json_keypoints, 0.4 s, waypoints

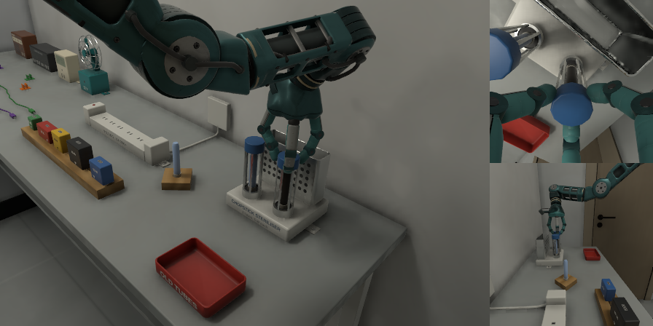R 485 273 997, 0 0 -100, 77 -63 0, 34, tips 0 -25 151, 22 13 152, -21 12 152. Base. Camera 355 -341 1352, 7 86 -51, 100 -6 4
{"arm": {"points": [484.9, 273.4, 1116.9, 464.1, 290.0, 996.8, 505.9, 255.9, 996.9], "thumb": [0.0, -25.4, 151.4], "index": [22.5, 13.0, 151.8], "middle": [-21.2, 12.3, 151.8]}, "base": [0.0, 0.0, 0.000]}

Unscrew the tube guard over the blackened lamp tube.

{"arm": {"points": [485.3, 273.9, 1118.4, 475.5, 301.8, 998.3, 495.3, 244.8, 998.6], "thumb": [0.0, -30.1, 151.7], "index": [26.6, 15.6, 152.0], "middle": [-26.2, 14.9, 151.8]}, "base": [0.2, 0.0, 0.000]}
